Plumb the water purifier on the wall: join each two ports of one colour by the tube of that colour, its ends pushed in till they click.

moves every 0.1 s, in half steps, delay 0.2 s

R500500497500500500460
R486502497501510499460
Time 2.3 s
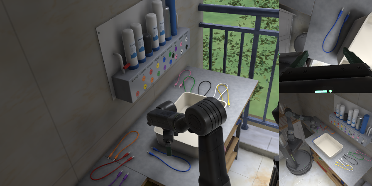C536 R509756486500600500515500599110e538647414

R466504494503524497460
R444508491506536497500
R429510488507546496500
R422512487509552497460
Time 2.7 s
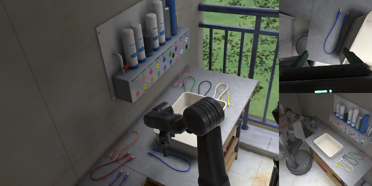C536 R502757485502600502531498595091e535647415

R422510487510554499460
R422510484510556499477
R422508484513556499500
R424508482514554500500
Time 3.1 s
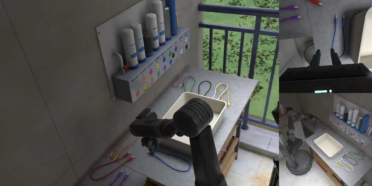C536 R487759483506600507562491578028e529649416

R424508482516554502500
R422510481516556502500
R421512479516556504500
R421514477517558506500
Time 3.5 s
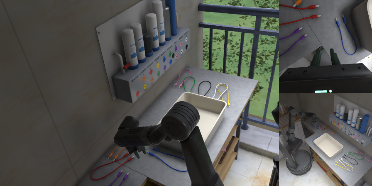C536 R467761479512598515590483540028e515653417

R422514475518558507500
R422514475520558509500
R425512478521558507500
R429514480524554507500
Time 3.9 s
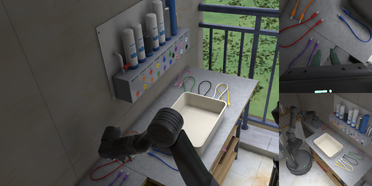C536 R450765474516596522599485495028e503658416

R437516484527550510500
R452528491524542510500
R469542500518530507500
R484546507513518504500
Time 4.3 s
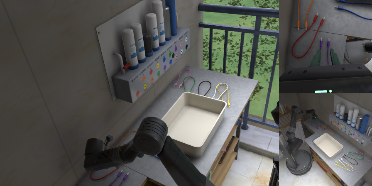C536 R435769471521592533590495457028e490665415

R499540507507508504500
R506524506
hold
R503500500500500500500
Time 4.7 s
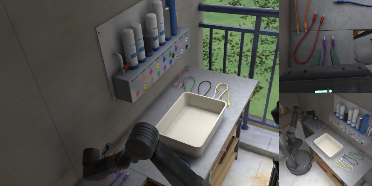C536 R434778473522590537586500449028e485670416

hold
R501498499
hold
hold
R503496497
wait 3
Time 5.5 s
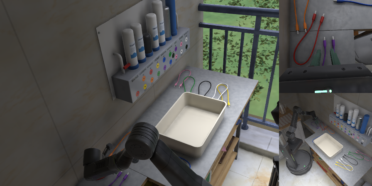C536 R434778473522590537586500449028e485669416

R504522507500502500500
R507546516
R507556518499502501500
R507552518499504501500
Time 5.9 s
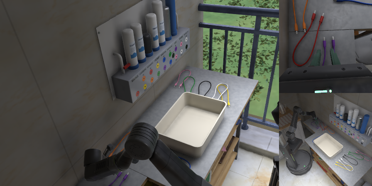C536 R434783474522590536585500448028e483672418

R510544516
R510536513
R508526509
R506516506
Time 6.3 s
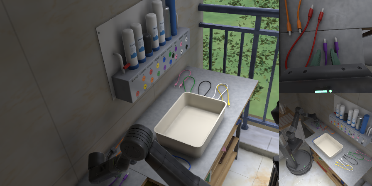C536 R436793478523591535584500446028e479677422

R504508504
hold
R501500499
hold
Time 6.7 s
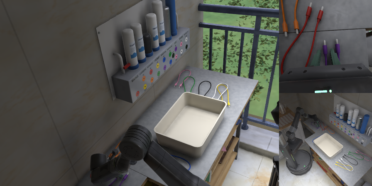C536 R437796479522591535584500446028e478678423

hold
hold
R501498499500500500472
hold
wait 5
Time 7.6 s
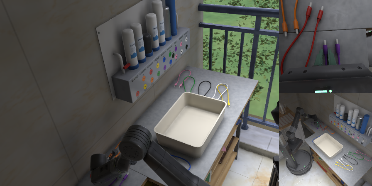C536 R437796479523591535584500446012e478678423

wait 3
R500470500
R500438503500498500500
R504406501499494499500
R508388503496490499500
R516380504493480499500
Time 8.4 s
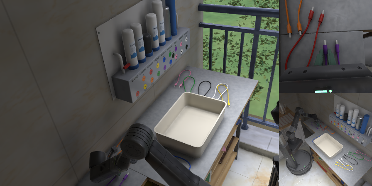C536 R437787480522591535585500448012e483672421

R525380506490470498500
R534380506489462500500
R541382507489456500500
R544384505492454500500
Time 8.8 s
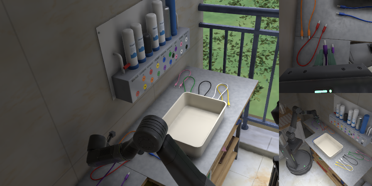C536 R440761481516593533593497464012e500659417

R548386503493454501500
R549386502494452503500
R551386500496450504500
R550386499496450504500
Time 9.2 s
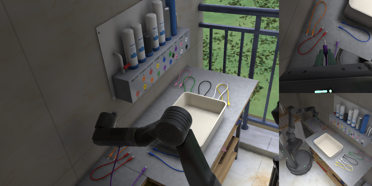C536 R450735482503595531600497499012e521650411

R550386499499448504500
R548386498500448506500
R547386496503450506500
R545384495506450506500
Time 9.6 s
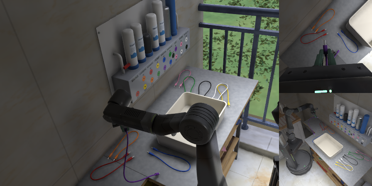C536 R461710482488595527592501538012e538645403

R543384492506452506500
R540384492508456506500
R535386493510460504500
R524396493507470501500
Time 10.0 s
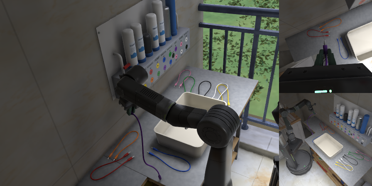C536 R471684481473593524572503569012e548644398

R514408494506482500500
R507428496503492500500
R506446497
R501472499500500500500
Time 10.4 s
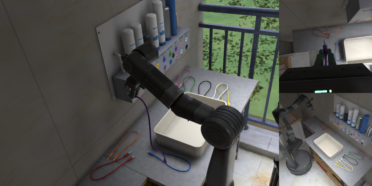C536 R476662480467591523557500582012e547644399

hold
R500498497
hold
hold
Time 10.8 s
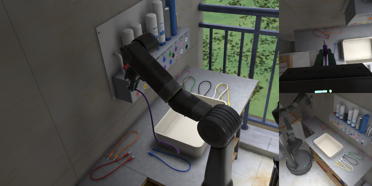C536 R476657479467591523557500582012e546644400

hold
R500500500
R500502500
hold
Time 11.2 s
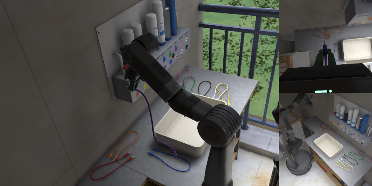C536 R476657479467591523557500582012e546644400

hold
R500498497
hold
hold
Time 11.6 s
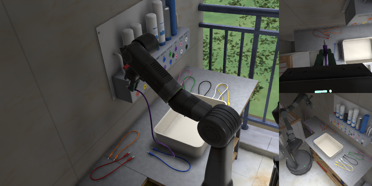C536 R476657480467591523557500582012e546644400

hold
B499498499
B495493497
B490485495
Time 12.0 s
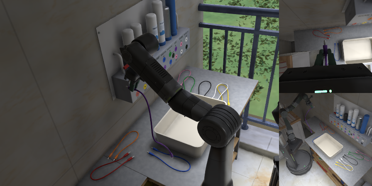C536 R476657479467591523557500582012e546644400

B485477492
B480469489
B475463487
B471457485
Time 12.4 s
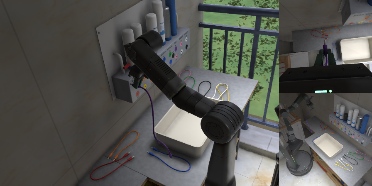C536 R483657488467591524558500581012e554644409

B468453484
B465449482
B464446481
B463444480
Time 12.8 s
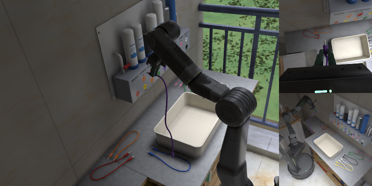C536 R504657509468591525562500578012e571644427

B462444480
B462445480
B463447481
B466449482
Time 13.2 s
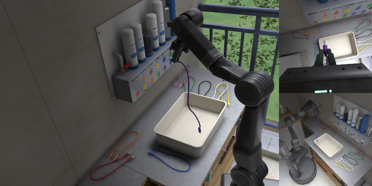C536 R532657535470591527567500574012e594644449

B469453484
B472458485
B475464487
B480470489
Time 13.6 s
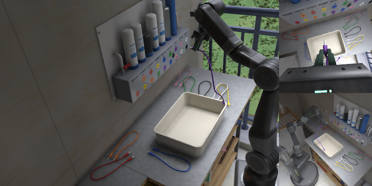C536 R558657556471591529571500571012e614644466

B485477492
B490485495
B495493498
B499496498
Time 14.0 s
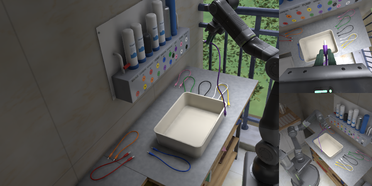C536 R573657567472591529573500568012e625644474

B500490497
B499480494
B498470491
B497461489
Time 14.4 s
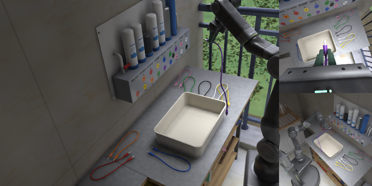C536 R575657569473591530573499568012e627644479

B497454487
B497447485
B496442483
B495438482
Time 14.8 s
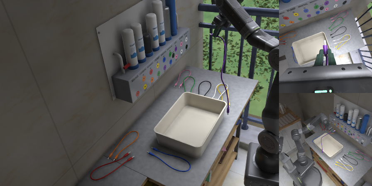C536 R586657586474591531576500566012e633644491

B495435481
B495433480
B495433480
B495434480
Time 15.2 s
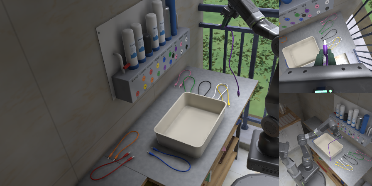C536 R607657617476591532580500561012e651644524

B495437481
B495441483
B496446484
B497452486
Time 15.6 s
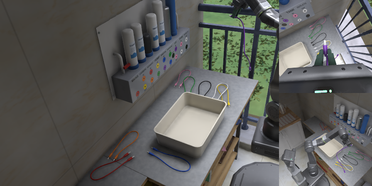C536 R629658646477591534583500556012e666644548

B497459488
B498468490
B499477493
B499486496
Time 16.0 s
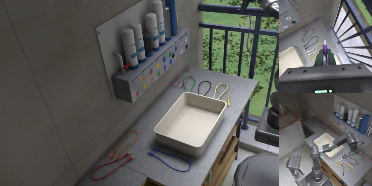C536 R644657663479591534585500553012e676644562

hold
hold
hold
hold
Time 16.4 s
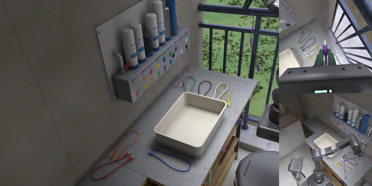C536 R650657669479591535586500551012e680644567

hold
hold
hold
hold
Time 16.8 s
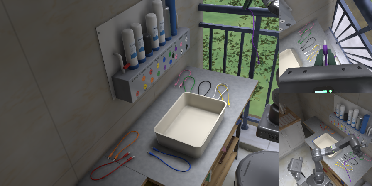C536 R649657669479591535586500551012e680644567

hold
hold
hold
hold
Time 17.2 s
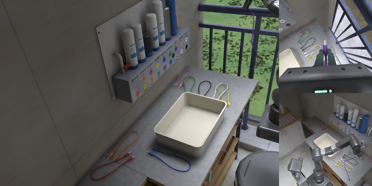C536 R649657669479591535586500551012e680644567

hold
R472508486501488499500
R442518473503476497500
R414528458506464494500
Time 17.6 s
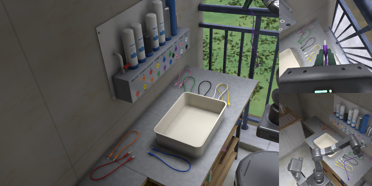C536 R649658669479591535585500552012e680644567

R394534449507456493500
R385538442509452494500
R383538441509452497500
R386538441509452497500
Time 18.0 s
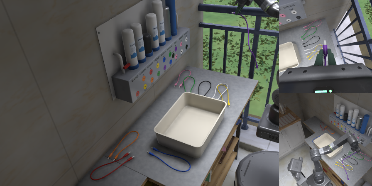C536 R632663661475591533570494571012e681644563

R385538439511452497500
R383538438513452499500
R385538437514452497500
R387538437517452497500
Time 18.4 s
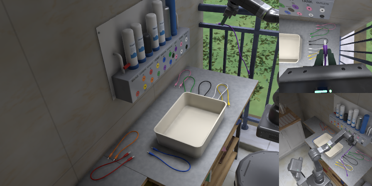C536 R603673647465589529536484592012e681644562

R387536437518450499500
R389536435521450499500
R388538434521452499500
R390540431517460500500
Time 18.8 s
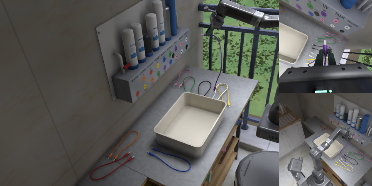C536 R578681633457587526500471596012e675644564

R393544431513470502500
R400550430500492503500
R412554430487514504500
R436554437479534504500
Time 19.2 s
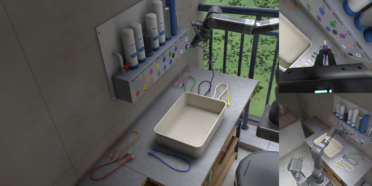C536 R554691618451584524476460589012e664646565

R461550446472550503500
R479544453467558504500
R486542463470560504500
R486542474475558503500
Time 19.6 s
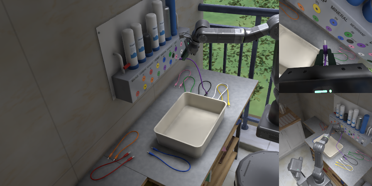C536 R541703605456587523504477597012e654648564

R479542487477554503500
R467540504480544503500
R459538515487532501500
R463530519493518501500
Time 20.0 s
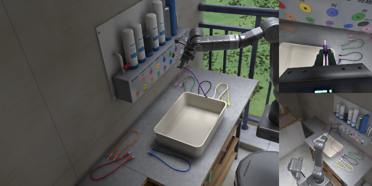C536 R536712600464590523545495589012e644651564

R473520518
R489506511499502501500
R499500504
hold
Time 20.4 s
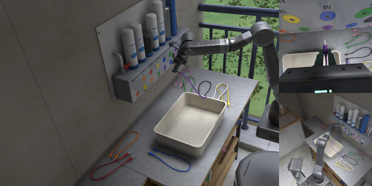C536 R528718604466591522555500583012e636655565

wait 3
R506496500
hold
R506496500
hold
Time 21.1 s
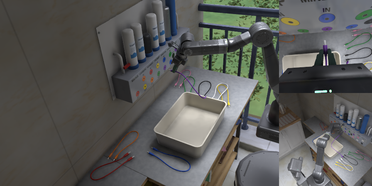C536 R529718604466591522555500583012e636655565

hold
R497494514500500497500
R488492528497500494500
R481494530
R477498522
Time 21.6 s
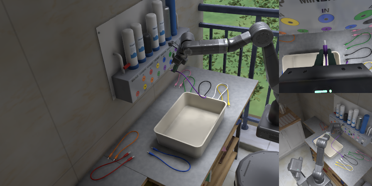C536 R528717606467592522555500583012e634656567

R481498515
R487498510
R491496508
R491498508501500501500
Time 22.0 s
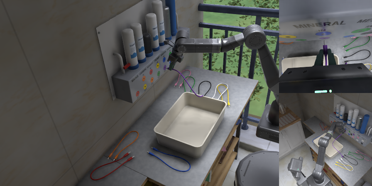C536 R523717611469593521555500583012e628659569

R491498508
R490498510
hold
hold
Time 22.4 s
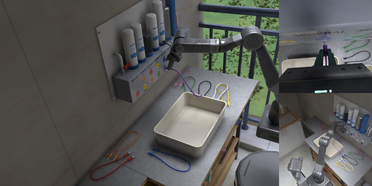C536 R522717612469593521555500583012e627660569

hold
hold
R490498510501500504500
R483498517503500506500
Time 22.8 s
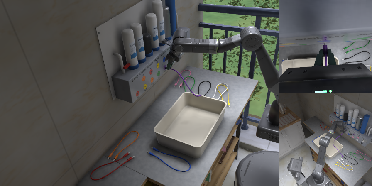C536 R521717613469593521555500583012e626661570

R477498520504500507500
R473498524506500509500
hold
R476500521
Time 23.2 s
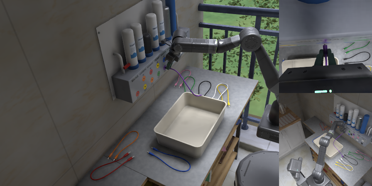C536 R520717613469593521555500584013e624662571

hold
hold
R494500506503502506500
R506500497501502501500
